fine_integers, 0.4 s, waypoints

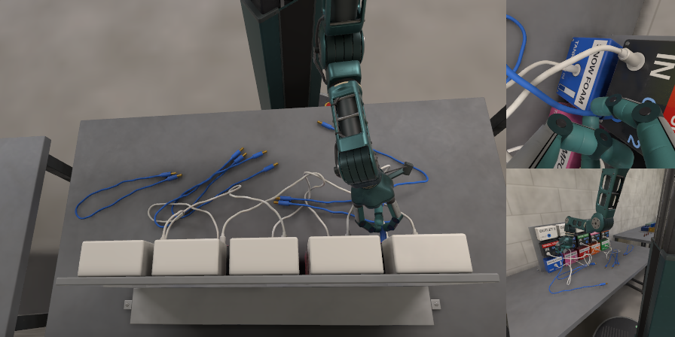R 512 -144 921, 66 -5 -75, 60 -57 56, 16, tips 0 29 106, 8 5 149, -9 5 149. Base. Camera 533 -398 1799, -33 8 -94, 51 85 -11
51202,-14369,92119,23544,11986,8474,1622,0,2940,10593,796,460,14883,-922,532,14908,0,0,0

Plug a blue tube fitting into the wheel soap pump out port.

51216,-14376,92128,23542,11984,8472,1746,0,2929,10599,-918,-549,13336,993,-576,13363,12,0,2
